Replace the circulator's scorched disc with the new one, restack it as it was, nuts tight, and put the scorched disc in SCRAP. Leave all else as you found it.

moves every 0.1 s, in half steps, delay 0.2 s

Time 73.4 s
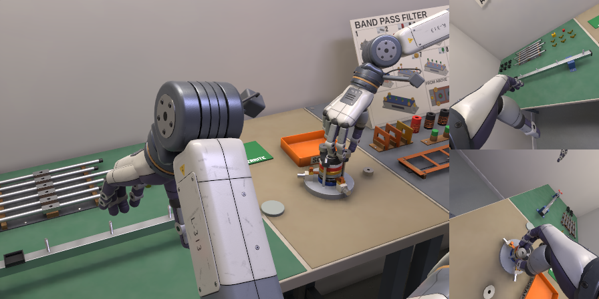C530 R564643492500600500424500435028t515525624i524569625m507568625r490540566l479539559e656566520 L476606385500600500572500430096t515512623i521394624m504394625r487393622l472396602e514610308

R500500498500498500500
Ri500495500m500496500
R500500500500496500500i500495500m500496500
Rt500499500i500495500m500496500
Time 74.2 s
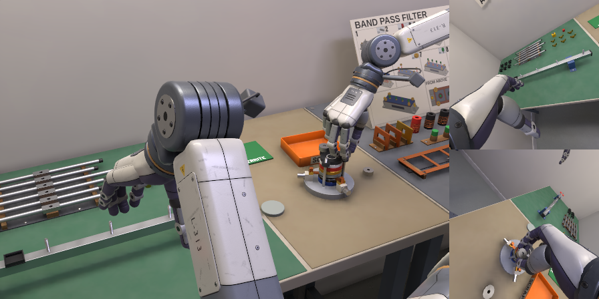C530 R564642491500600500426500432020t515527625i525561626m506563625r490540566l479539559e656567521 L476606384500600500572500430096t515512623i521394624m504394625r487393622l472396602e514610308

R500500500500426500500t500509498m500496499l501500497
R500500500500406500500t500509497i499495498r500500497
R498500500500394500500t500511497i499494498m500495498r500500497l501501498
R498500500500388500500t500510497l500500498
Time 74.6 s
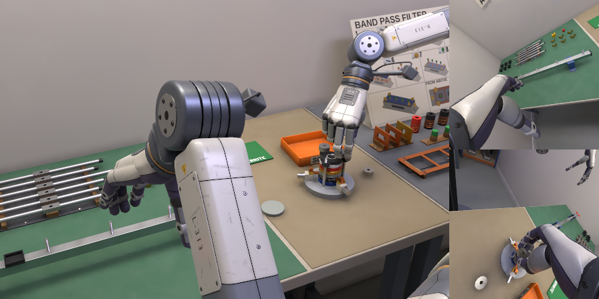C530 R564643492500600500458500409017t515530624i524562625m506563625r490540563l479539557e651573522 L476606385500600500572500430096t515512623i521394624m504394625r487393622l472396602e514610308

R498500498500386500500t500511497r500500497l500500498e399508473
R500500498502388500500t500513496i499494498m499494498r500500497l500500498
R500500498502388498500t500514496l500501498
R500500498502386498500r500501498l500501498
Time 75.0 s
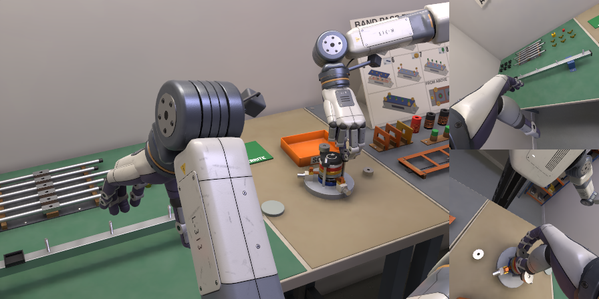C530 R564643492499600500533500406017t516530624i524561625m507563625r490540560l479540554e633578520 L476606385500600500572500430096t515512623i521394624m504394625r487393622l472396602e514610308

R498500498502386498500r500501498l500501498e436490463
R498500496502384500500e446462457
R500500496502386500500e456440454
R500500498502386500500t499514496r499501499l500501499
